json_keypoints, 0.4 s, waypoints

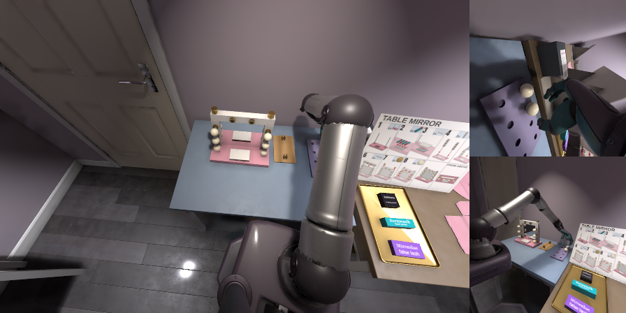R 632 -68 83, -46 -34 -82, 61 -80 0, 44, tips 15 17 124, 23 76 125, 6 77 125, -10 40 66, -21 39 60. Base. Camera 8 179 745, 49 19 -85, 36 -93 0
{"arm": {"points": [687.3, -27.2, 181.4, 613.0, -43.0, 83.2, 651.8, -93.9, 82.9], "thumb": [15.0, 17.3, 124.2], "index": [23.4, 75.9, 125.2], "middle": [6.3, 76.7, 124.9], "ring": [-9.8, 40.3, 66.0], "little": [-21.4, 39.0, 59.7]}, "base": [0.0, 0.0, 0.000]}

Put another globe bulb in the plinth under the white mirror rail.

{"arm": {"points": [678.2, -33.7, 142.7, 604.3, -50.2, 44.3, 643.3, -101.0, 44.3], "thumb": [15.4, 17.7, 123.9], "index": [23.4, 76.0, 125.2], "middle": [6.3, 76.8, 124.9], "ring": [-9.8, 40.3, 66.1], "little": [-21.2, 39.0, 59.8]}, "base": [0.1, 0.1, 0.000]}
